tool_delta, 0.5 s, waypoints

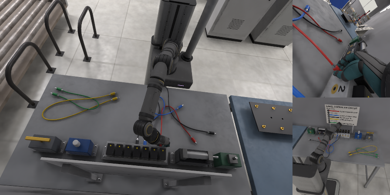R 157 769 188, -1 99 -12, 100 0 -9, 10, tips 17 29 104, 22 52 106, 8 52 106. Base. Camera 825, 9 85 52, 99 -11 0

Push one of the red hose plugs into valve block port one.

R504500500500499500490t500527487i496484493m497484492 B500500500
